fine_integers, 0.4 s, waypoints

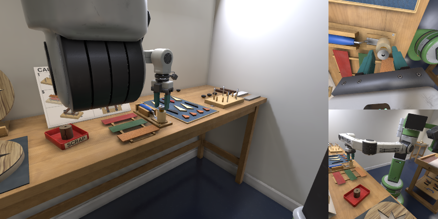R 385 -532 98, 0 0 -100, -95 30 0, 46. Base. Camera 176 213 367, 24 -91 -35, -97 -26 2
38472,-53237,9753,-18538,25346,-17,4585,0,0,0

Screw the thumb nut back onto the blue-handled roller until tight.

38450,-53235,16027,-18544,25358,-17,8585,13,-8,2
